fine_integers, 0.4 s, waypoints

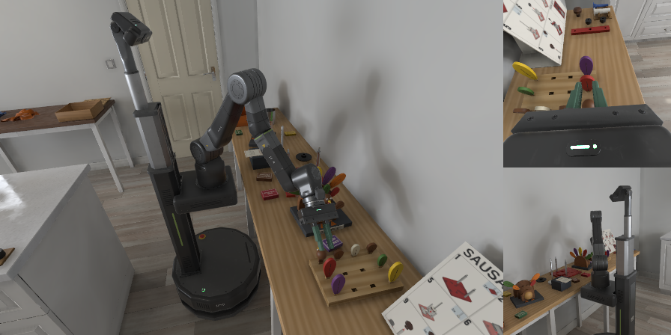R 389 -593 132, 0 -78 -62, -100 0 0, 19. Base. Camera 107 -1051 744, 13 84 -53, 98 -19 -5
38916,-59305,13205,16884,-16806,8138,1928,0,0,0

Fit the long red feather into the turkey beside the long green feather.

39038,-59735,12805,16829,-16805,8172,1928,3,21,0
